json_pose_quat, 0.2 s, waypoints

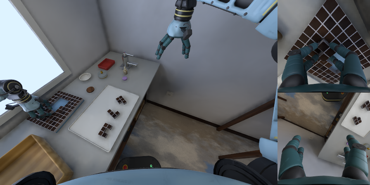R 539 -181 1135, 0 0 -100, 0 100 0, 112, tips 19 -66 131, 19 66 131, -19 66 131, -19 -66 131. L 422 541 849, -1 -1 -100, 93 36 -2, 26, tips 19 21 130, 19 -22 131, -19 -21 131, -19 22 131. Base. Camera 130 -2 1368, 62 -4 -78, -5 -100 0
{"right": {"position": [0.539, -0.181, 1.135], "rotation": [0.000, 0.000, -1.000, 0.001], "gripper": 0.112, "thumb": [0.019, -0.066, 0.131], "index": [0.019, 0.066, 0.131], "middle": [-0.019, 0.066, 0.131], "ring": [-0.019, -0.066, 0.131]}, "left": {"position": [0.422, 0.541, 0.849], "rotation": [0.002, -0.566, -0.824, 0.008], "gripper": 0.026, "thumb": [0.019, 0.021, 0.130], "index": [0.019, -0.022, 0.131], "middle": [-0.019, -0.021, 0.131], "ring": [-0.019, 0.022, 0.131]}, "base": [0.000, 0.000, 0.000]}

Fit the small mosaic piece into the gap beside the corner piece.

{"right": {"position": [0.539, -0.182, 1.135], "rotation": [0.000, 0.000, -1.000, 0.000]}, "left": {"position": [0.422, 0.541, 0.845], "gripper": 0.012, "thumb": [0.019, 0.009, 0.127], "index": [0.019, -0.003, 0.124], "middle": [-0.019, -0.004, 0.125], "ring": [-0.019, 0.003, 0.124]}}
